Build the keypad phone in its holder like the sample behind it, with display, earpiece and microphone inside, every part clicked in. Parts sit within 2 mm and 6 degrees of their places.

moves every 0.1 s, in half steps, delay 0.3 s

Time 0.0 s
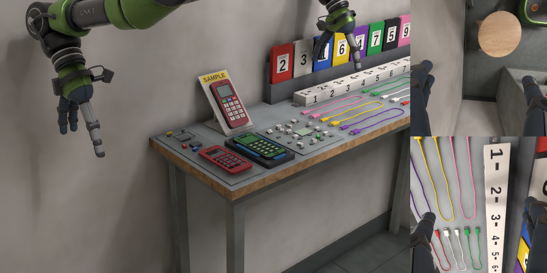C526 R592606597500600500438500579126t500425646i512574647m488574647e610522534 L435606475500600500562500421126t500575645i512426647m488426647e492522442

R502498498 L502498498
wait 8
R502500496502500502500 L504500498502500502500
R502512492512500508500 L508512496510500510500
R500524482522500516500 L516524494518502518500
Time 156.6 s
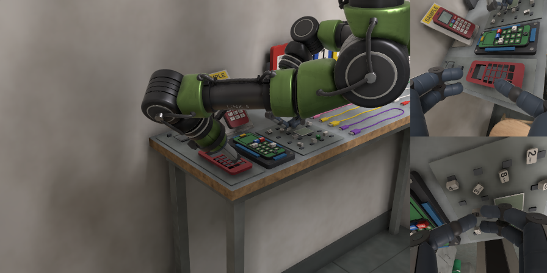C526 R548629532506598483589502546003t500489629i512511631m488508630e630557502 L503615490518552584568555451040t500529630i512472631m488472631e560557425

R468502412494504496500
R476506436
R488506464
R496502484498500500500
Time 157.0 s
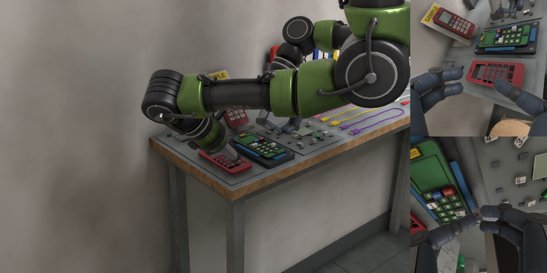C526 R541627514509598480590501544003t500489629i512511631m488508630e631557499 L503615490518552584568555451040t500529630i512472631m488472631e560557425

hold
hold
hold
R500506500500498500500
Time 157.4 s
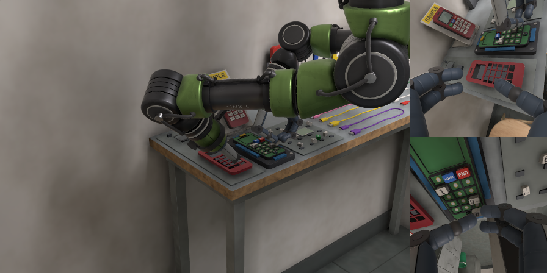C526 R539628508510597479590500543003t500489629i512511631m488508630e629557499 L503615490518552584568555451040t500529630i512472631m488472631e560557425

R500512500500496500500
R500514500
R502510502t500501500
R502506502i500499500
R502502500t500499500i500501500m500501500
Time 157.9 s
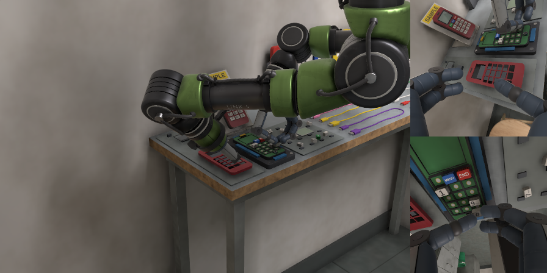C526 R539629508510597478590500544003t500489629i512511631m488508630e629557499 L503615490518552584568555451040t500529630i512472631m488472631e560557425

Rt500498500i500503500m500503500
Rt500496500i500504500m500504500
Rt500496500m500505501
Ri500502500
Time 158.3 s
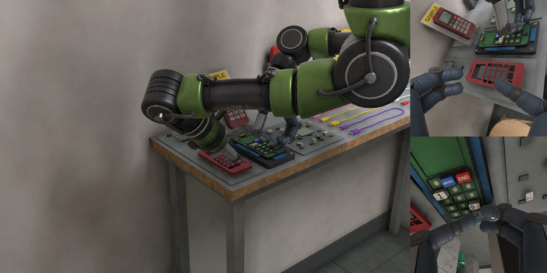C526 R539630508510597478589501545004t500489630i512511632m488508630e628556500 L503615490518552584568555451040t500529630i512472631m488472631e560557425

Ri500501499
R502498500t500497500i500503499m500505500
R502492500t500488500i500511499m500512500
R504486500502500502500t500487500i500513500m500514500
R514482506514500508500i500510500m500510500
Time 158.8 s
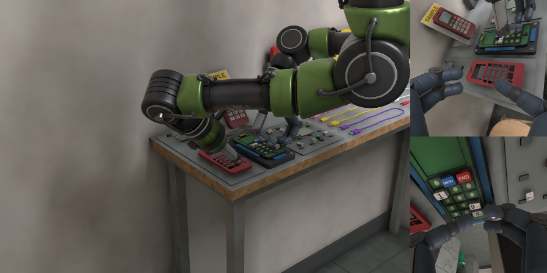C526 R539630508510597478589500545012t500485630i512515631m488513631e628556500 L503615490518552584568555451040t500529630i512472631m488472631e560557425

R524480512528500514500
R530484516534500516500
R528488514532500514500
R518494510520500510500
